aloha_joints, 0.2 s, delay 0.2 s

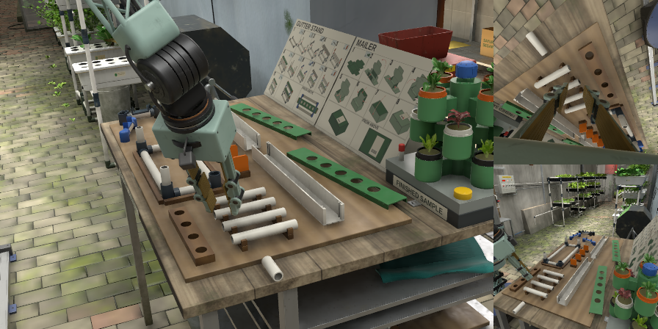R joints 32 41 107 43 38 -118, 756 -283 108, 26 33 -90, -78 63 1, 42. Torso joints 153. Base. Camera 476 -1287 628, 29 87 -39, 93 -35 -7
[0.556, 0.710, 1.860, 0.756, 0.666, -2.068, 0.24, 0.153, 0.000, 0.000, 0.000]

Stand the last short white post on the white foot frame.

[0.662, 0.854, 1.609, 0.703, 0.973, -2.312, 0.24, 0.153, 0.000, 0.000, 0.000]
